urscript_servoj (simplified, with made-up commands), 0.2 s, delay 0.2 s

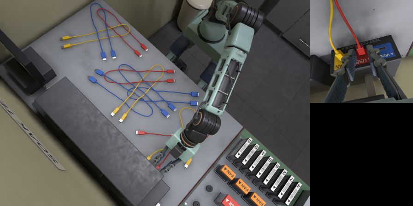R joints -34 40 -12 70 -12 39 34, 721 277 880, 58 1 -82, -1 100 0, 26. Torso joints 164. Base. Camera 851 229 1786, -31 -15 -94, -69 71 12
servoj([-0.5993, 0.6971, -0.2030, 1.2252, -0.2157, 0.6824, 0.5978])
rq_move(207)
set_torso([0.164])
set_base([0.000, 0.000, 0.0000])

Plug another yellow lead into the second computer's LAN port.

servoj([-0.5356, 0.5596, -0.1715, 1.3898, -0.2037, 0.6265, 0.4948])
rq_move(213)
set_base([0.000, 0.000, -0.0002])
